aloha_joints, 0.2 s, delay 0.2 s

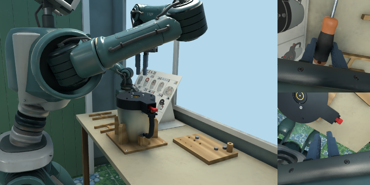R joints 113 29 -84 113 -64 98 42, 340 -67 1100, 0 0 -100, 71 -70 0, 15. L joints 101 56 -125 100 -91 66 -47, 450 326 833, 0 7 -100, -100 1 0, 32. Torso joints 374. Base. Camera -63 -829 1207, 45 87 -21, 89 -46 1
[1.762, 0.973, -2.182, 1.746, -1.596, 1.155, -0.819, 0.30, 1.973, 0.504, -1.462, 1.978, -1.124, 1.702, 0.727, 0.13, 0.374, 0.000, 0.000, 0.000]

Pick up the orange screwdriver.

[1.733, 0.967, -2.176, 1.732, -1.607, 1.139, -0.819, 0.00, 1.955, 0.507, -1.473, 1.994, -1.145, 1.686, 0.733, 0.13, 0.416, 0.000, 0.000, 0.000]
